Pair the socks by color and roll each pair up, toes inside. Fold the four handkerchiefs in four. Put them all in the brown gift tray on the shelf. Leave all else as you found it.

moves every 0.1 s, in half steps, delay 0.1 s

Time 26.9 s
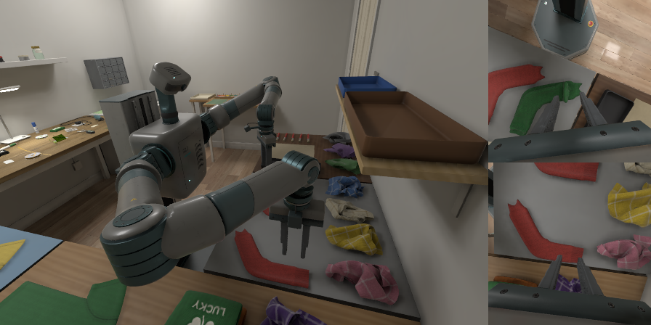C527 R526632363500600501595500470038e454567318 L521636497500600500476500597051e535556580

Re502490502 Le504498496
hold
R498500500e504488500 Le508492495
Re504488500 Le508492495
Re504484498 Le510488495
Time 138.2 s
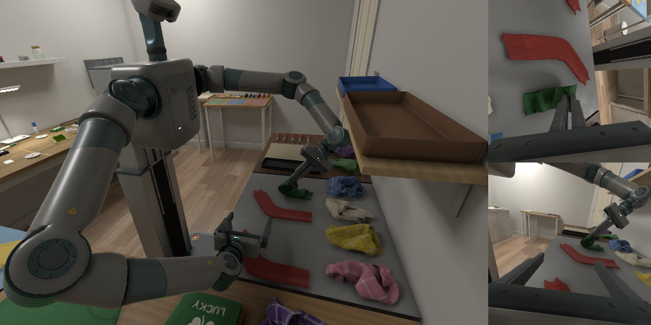C527 R498636408529521594596500471127e415575315 L545635462442579520426438526008e554545520

hold
L498498504
hold
L500500502502500504500
L502504500502500506500
L506508500505500512500
L510512499507502516500
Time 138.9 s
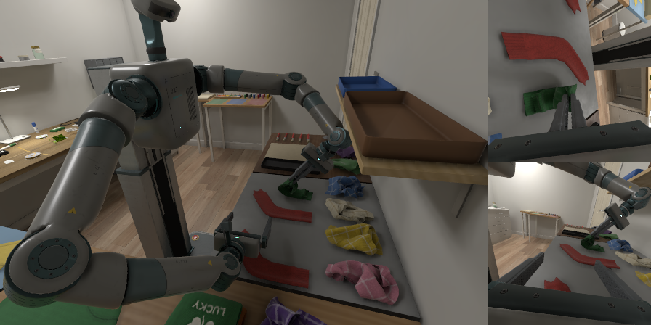C527 R498636408529521594596500471127e415575315 L545636462439576521428436525008e553547517

L512516499507502520500
L510516497507502520500
L508516497507500516500
L508514497505500512500
L506514500503500508500
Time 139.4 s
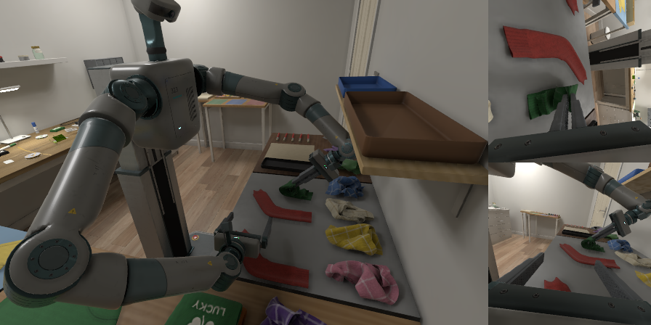C527 R499636408529521594596500471127e415575315 L548639461429566525437425521007e549557506

L506514500
L506514500502500504500
L506514500502500504500
L504514500502500504500
L504512500502502504500
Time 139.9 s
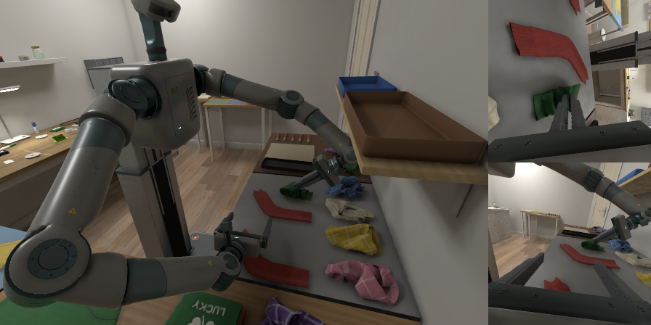C527 R499636408529521594596500471127e415575315 L550643460427563526440422520007e546563499

L502510502
hold
L498502504500500500500
L498500502
L498498502
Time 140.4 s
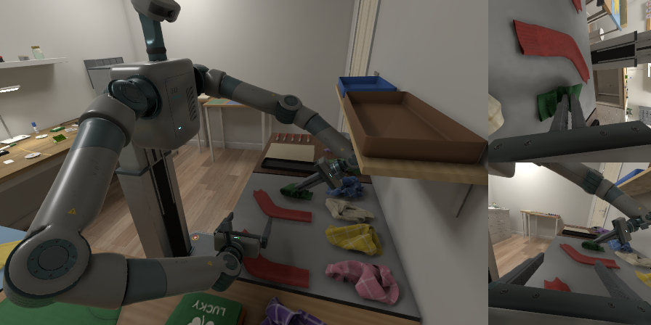C527 R498636408529521594596500471127e415575315 L550645460426562527442421520007e544565495

hold
hold
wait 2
L496498504
L496496504
hold
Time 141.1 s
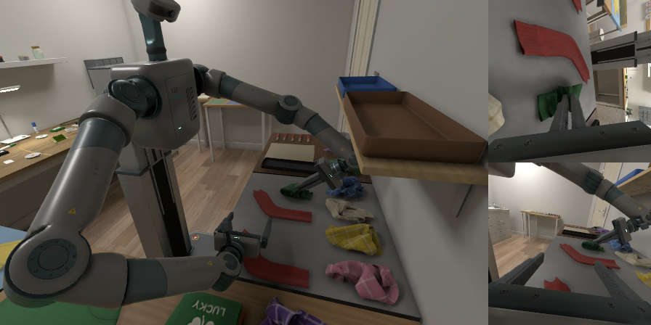C527 R499636408529521594596500471127e415575315 L550645460426562527442421520007e544565495

L496496504
hold
hold
hold
L500498502
L502498502498500498500
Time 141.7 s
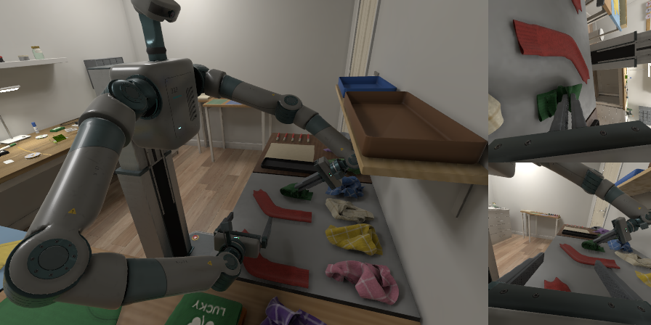C527 R499636408529521594596500471127e415575315 L550644460426562527442421520007e544565495

L506498500498500496500
L508496499496500494500
L512498497495498492500
L512498497495498490500
L512500497495498490500
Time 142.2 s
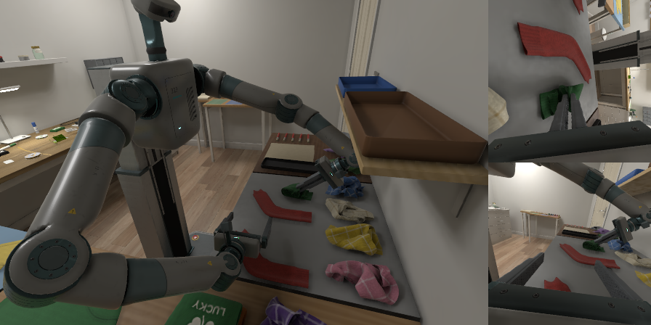C527 R499636408529521594596500471127e415575315 L553644459428565525439424521007e545563496

L512500499497500492500
L510502499498500494500
L508502499498500494500
L504502500498500494500
L502500502
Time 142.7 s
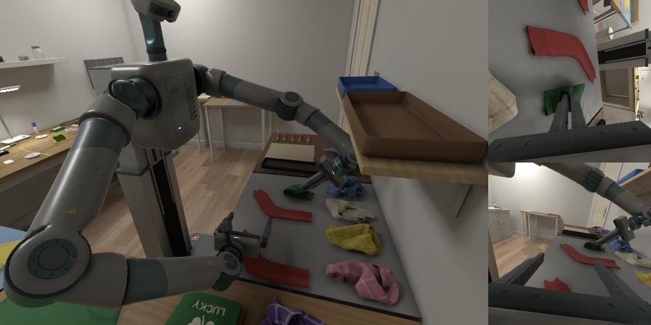C527 R499636408529521594596500471127e415575315 L555645459432569523434428523007e546562497

hold
hold
hold
hold
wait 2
L500498502498500494510
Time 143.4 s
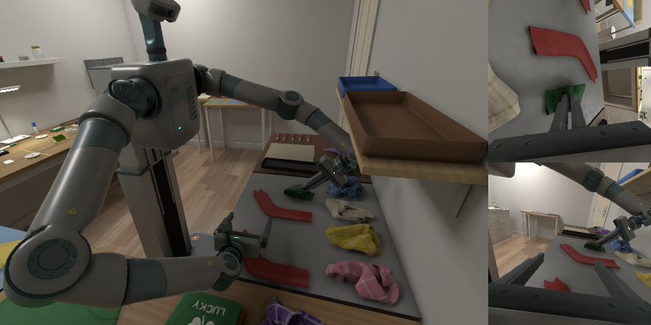C527 R499636408529521594596500471127e415575315 L556645458433570523434429523007e546562498

L502498502495500488507
L504498502492500478500
L504500502490500471507
L506500500487500465500
L508500499487500463510
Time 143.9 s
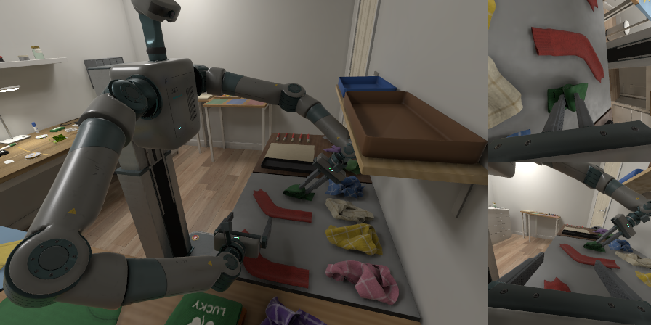C527 R499636408529521594596500471127e415575315 L557646458446582519423442527023e551553509

L512498497487500461500e516440557
L514498497485500461510e514444551
L514498495485500461500e509442545
L514498497485500461506e507450542
L512496497485500461500
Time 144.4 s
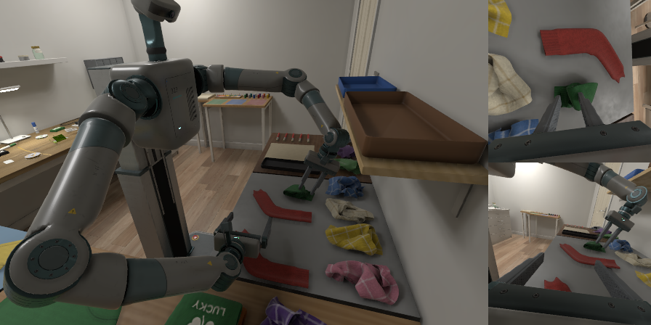C527 R498636408529521594596500471127e415575315 L560646457473596510410471531049e554539521

L510494497485500461504
L504486500485500465500
L498478500488500471500
L490470505492500478500
L486462505495500484500
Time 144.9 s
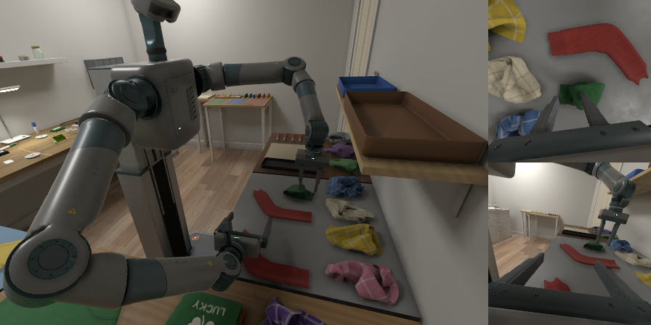C527 R498636408529521594596500471127e415575315 L561643457498600501406498533053e554529528

L484458507495500488500
L484460507495500490503
L486466507495500490500
L490476507
L494486504
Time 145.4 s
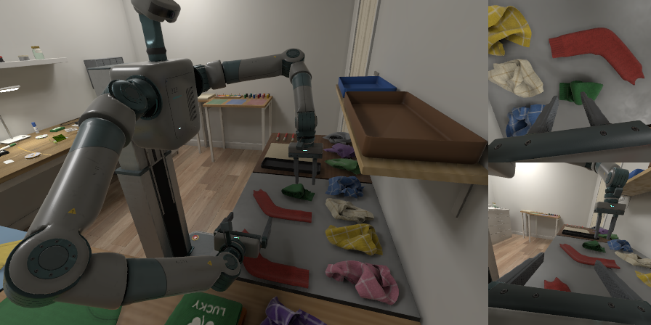C527 R498636408529521594596500471127e415575315 L558635458507600497406507533056e554522531

L496494502500500498500
hold
L498498502
hold
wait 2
L500498502
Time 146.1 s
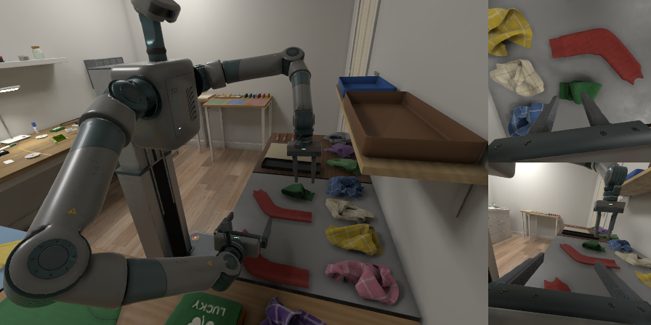C527 R499636408529521594596500471127e415575315 L558635458507600498406508533056e554521531

hold
L500500500
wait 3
L496500504
L490504507498500498505
L483510511498500494500
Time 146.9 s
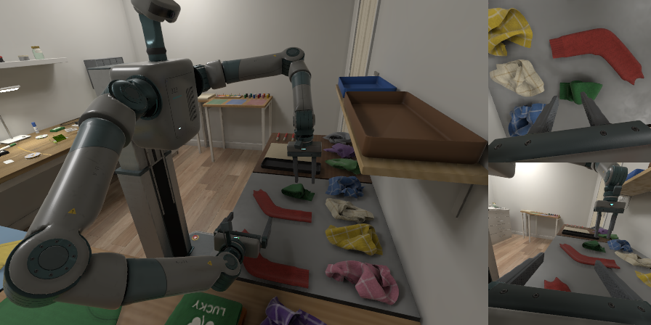C527 R499636408529521594596500471127e415575315 L558635458508600497406508533061e554522532

L475516516497500492503
L473520518497500492500e501520512
L475522516497500492500e503536520
L481524513498500494500e501540518
L488522507498500496500
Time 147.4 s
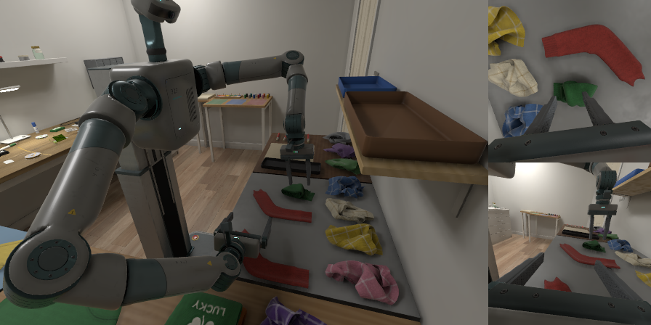C527 R498636408529521594596500471127e415575315 L553639460513599496406514533064e554525534

L492526507
L498522502
L498524502
L498524502
L498522502
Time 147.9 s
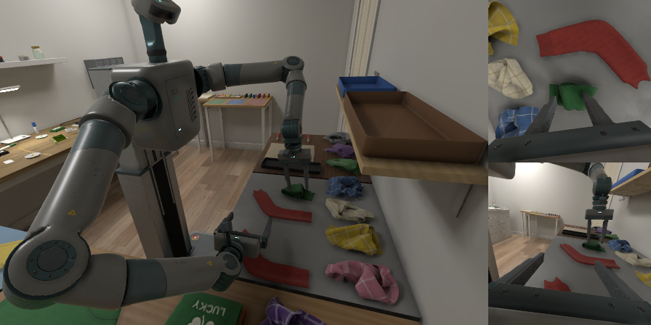C527 R499636408529521594596500471127e415576315 L552645461514599495407515533064e554532534

L498520502
L498516502
L500512502
hold
hold
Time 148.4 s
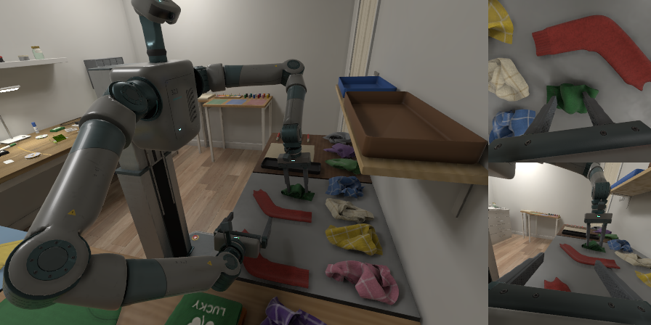C527 R499636408529521594596500471127e415576315 L552649461514599495407515533064e554534534

hold
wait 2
L498500502500500498496
L498500500500500498488
L498500500498500496500
L500500500498500496490
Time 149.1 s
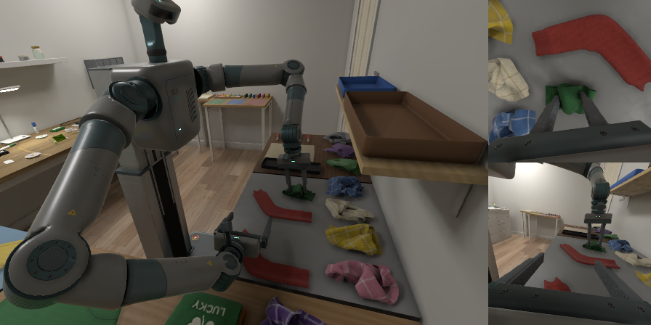C527 R498636408529521594596500471127e415576315 L552649461515599495407516533052e554535534

L500502502498500496490
L500502502500500498494
L498502502500500496500
L498500502498500494493
L498500502497500492500
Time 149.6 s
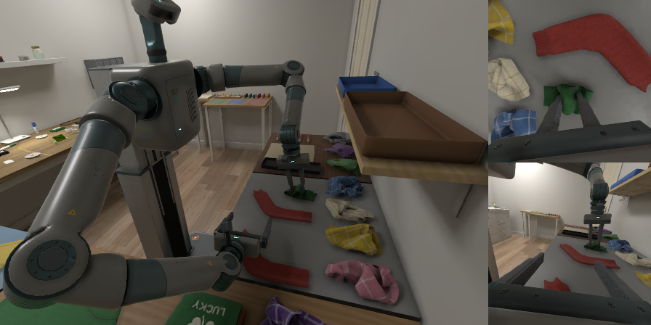C527 R499636408529521594596500471127e415576315 L552650461518598494407519533029e554536534

L498500504495500490494
L500500502495500488500
L500500502495500488497
L498500502495500490500
L498500502497500492500
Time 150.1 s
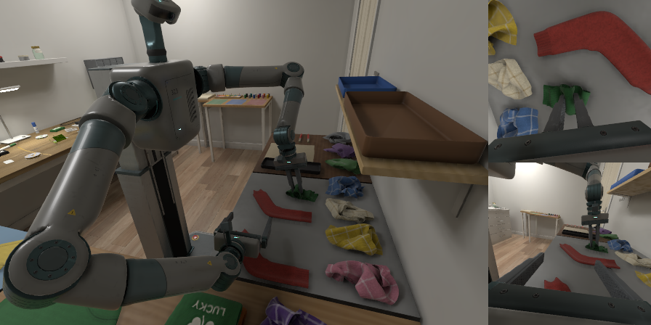C527 R498636408529521594596500471127e415576315 L552650461525596491409527532021e554537535

L500500502498500494500
L500498500
hold
hold
L500500502500500500497
L500500502500500500496
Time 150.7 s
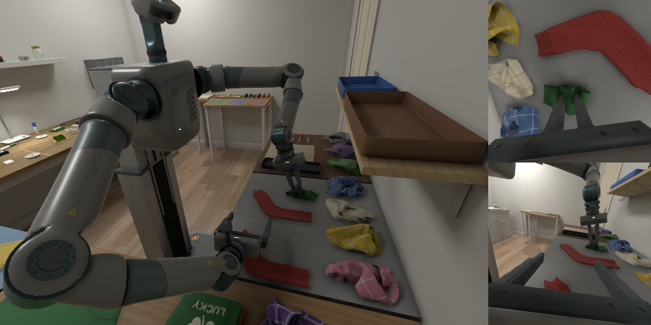C527 R499636408529521594596500471127e415576315 L552650461528596490410529532021e554538535

hold
L498500502500500500503
hold
L498500502500500500497
L498498502500500502493
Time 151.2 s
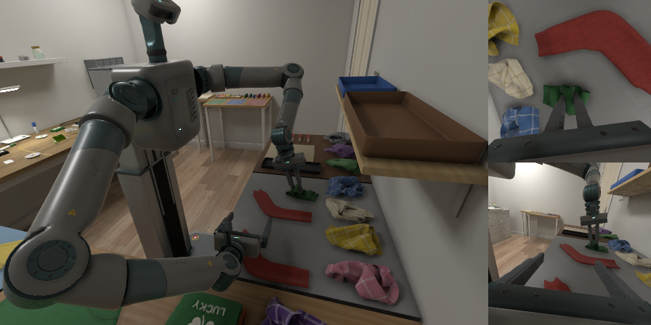C527 R499636408529521594596500471127e415576315 L552650461527596490410529532020e554538535

L498496504502500506500
L498490504505500512500
L496486504508500522500
Re502504502 L494480502510500527500e501466486
L492478503510498531500e501466484
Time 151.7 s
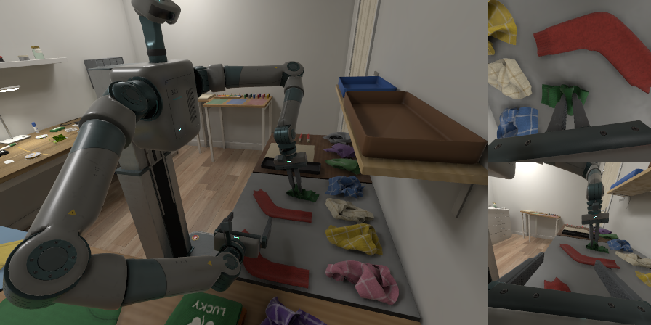C527 R499636408529521594596500471127e415576315 L552648461519598494408520532014e554534534

Re504502502 L492476501512498533500e501476484
L490478503513500535500e499492486
Re502508498 L488482505513500535500e501506488
L486480505511500535500e501514486
L484480505511500535500
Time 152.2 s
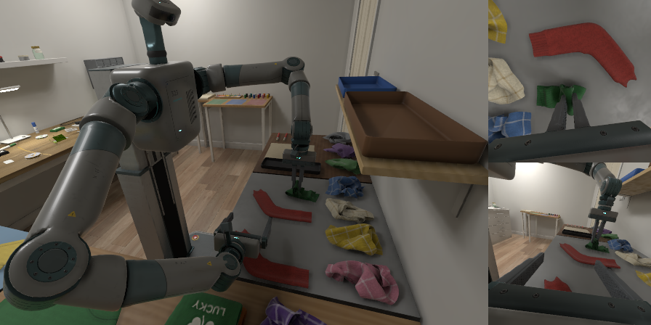C527 R499636408529521594596500471127e414575315 L550644461493600503406492532014e554531532

L480488507513500537500
L480490507513500535500
L480488505513500535500
L480488507513500535500
L480488507513500535500
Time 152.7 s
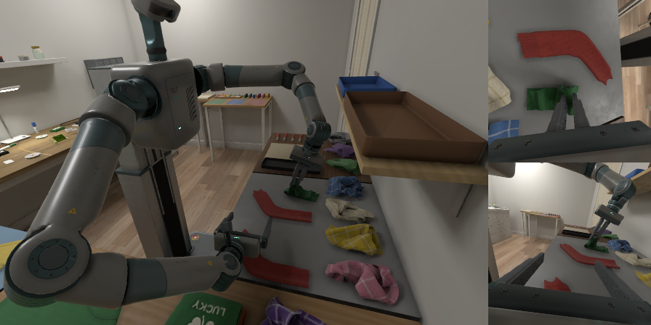C527 R499636408529521594596500471127e415575315 L547642462469594511411467531014e554536528

L481492509513500535500
L482494507511500535500
L482498507513500535500
L482498507513500535500
L482500505512500533500
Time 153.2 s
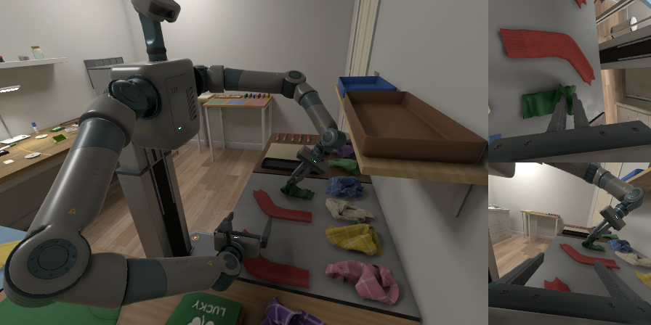C527 R499636408529521594596500471127e415575315 L543640464442579520425439526014e553548519

L482500505510500533500
L484502507510500531500
L488506507510500527500
L492510505508500522500
L494514504507500518500
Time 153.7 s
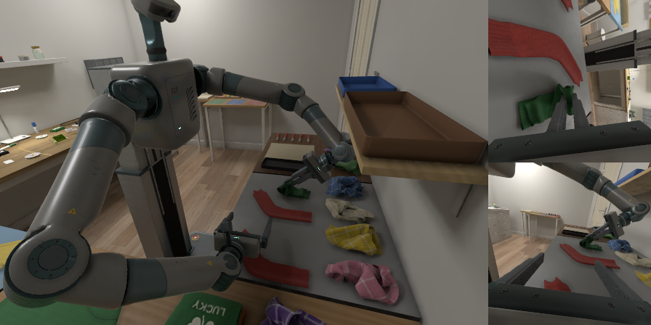C527 R499636408529521594596500471127e415575315 L540641464425561526442421520014e549560509

L498514502505500514500
L498514502505500512500
L498510502505500510500
L496508502503502508500
hold
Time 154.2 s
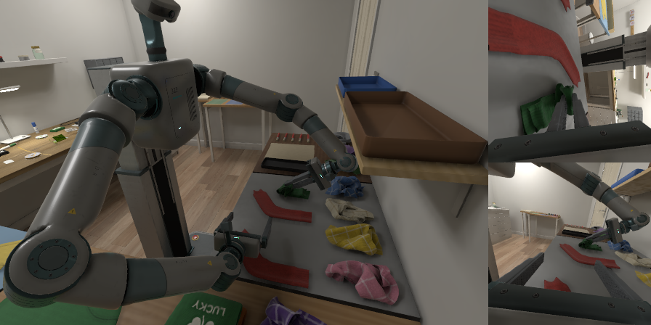C527 R499636408529521594596500471127e415575315 L540644464419552528451414516014e545567501

L496502504500500502500
L498498504
hold
L498498502500500500500
hold
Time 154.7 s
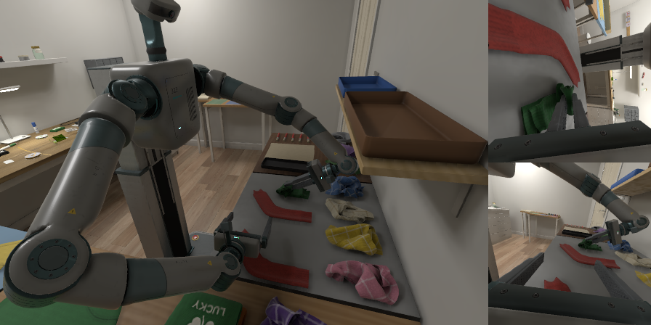C527 R499636408529521594596500471127e415575315 L540645464418550528452414516014e545568501

hold
L498498502
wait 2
L500498502
L502498502500500498500
L504500502498500496500
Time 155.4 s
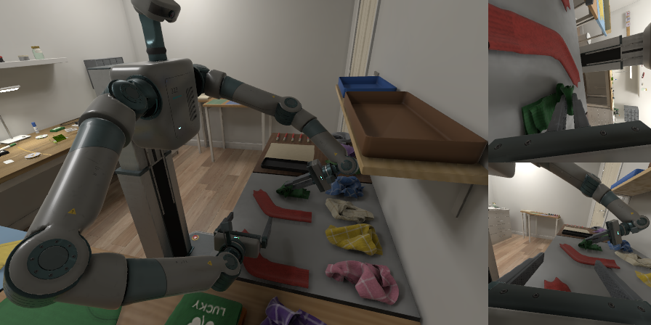C527 R499636408529521594596500471127e415575315 L540645464418550528452414516014e545568500

L506500500498502494500
L508500499498502494500
L508500499498502494500
L508500499498500494500
L508500499498500494500
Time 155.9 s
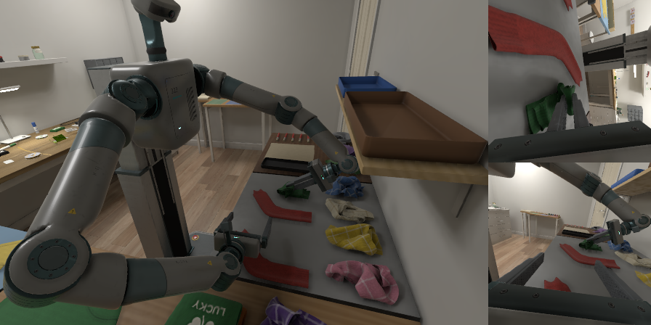C527 R499636408529521594596500471127e415575315 L542645464421554528449416518014e545567500

L508500499498500494500
L506502500
L504500500498500496500
hold
hold
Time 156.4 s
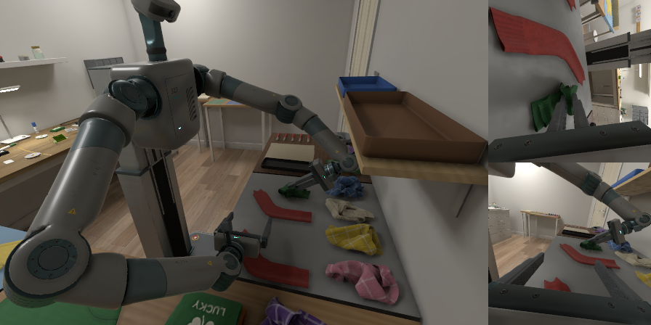C527 R499636408529521594596500471127e415575315 L544646463422557527446418519014e546566500

hold
L500500502498500494504
L502500502495500486509
L506500502492500476500
L508498499490500467505
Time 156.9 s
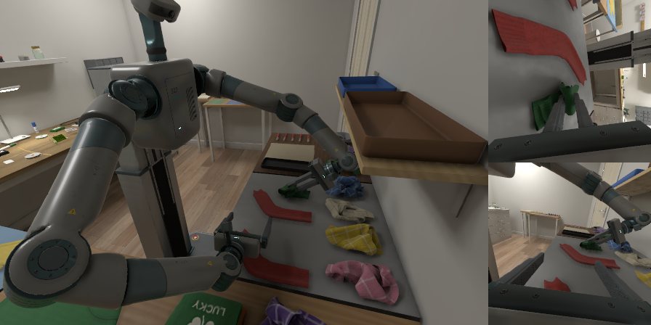C527 R499636408529521594596500471127e415575315 L544646463426561526442421520023e548562505

L510498499487500463500
L510498497485498461508
L512498497485498459500
L514496497485498459510
L514496497485500459500e511442547
